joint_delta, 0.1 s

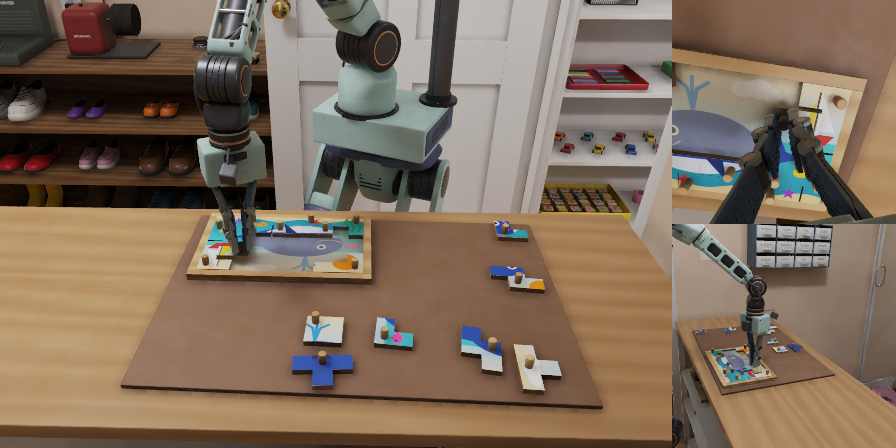R joints 21 36 27 100 -20 49 -33, 536 -12 55, 0 0 -100, 74 -67 0, 10. Torso joints 308. Base. Camera 1217 507 618, -76 -37 -54, -44 90 0

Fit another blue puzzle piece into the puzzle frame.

R498505497502497493502490
